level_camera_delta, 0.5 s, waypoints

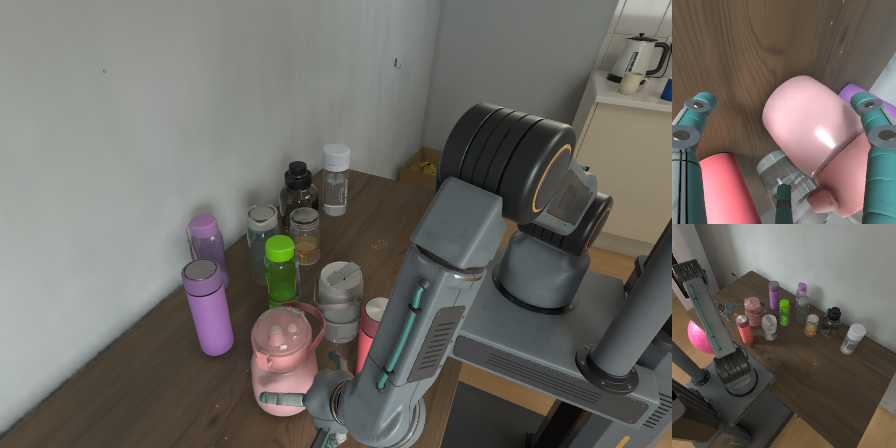R -31 641 391, -38 76 52, -46 -65 61, 142, tips 0 -81 147, 70 40 147, -70 40 147. Camera 1477, 1 57 82, 100 -2 0

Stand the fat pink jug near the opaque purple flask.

R515385480500498500500t500501500i500500500m500500501
